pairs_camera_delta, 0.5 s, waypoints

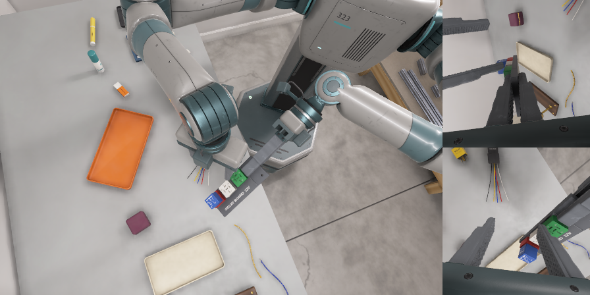R -18 47 622, 0 38 92, 89 43 -17, 70. L 68 54 631, -66 70 27, 38 1 92, 10. Camera 1701, 10 -31 -95

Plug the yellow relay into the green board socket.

R: position x=-78 y=-103 z=+173 rotation rx=+4.6 ry=-15.6 rz=-28.3 | L: position x=+1 y=+51 z=-99 rotation rx=+11.3 ry=+7.5 rz=+34.4 grip=-10
